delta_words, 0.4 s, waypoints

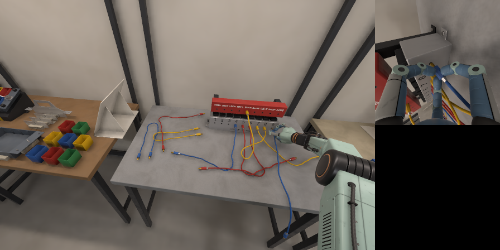R 526 646 678, -21 50 84, -52 67 -53, 13, tips 0 -13 132, 14 8 132, -14 8 132. Base. Camera 1565, 0 66 75, 100 0 0

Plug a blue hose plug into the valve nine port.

R left 2 down 1 away 5 tipaway 0 close 13t500501500i488498493m512497493 B500500500
